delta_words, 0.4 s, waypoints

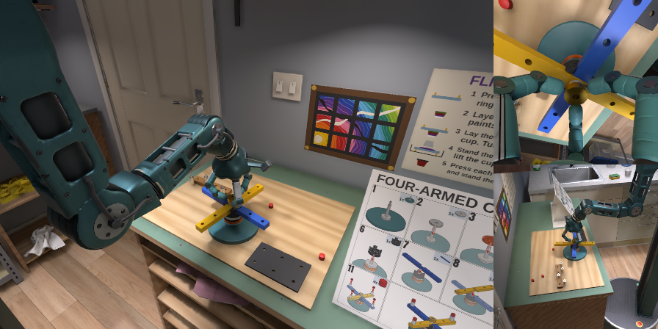R -44 445 573, 0 100 0, -66 0 -75, 32, tips 0 -25 136, 21 12 136, -21 12 136. Base. Camera 547, -1 50 87, 100 1 0

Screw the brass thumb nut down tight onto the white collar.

R near 1 cw 1 close 6t500504501i497499500m503499501 B500500500
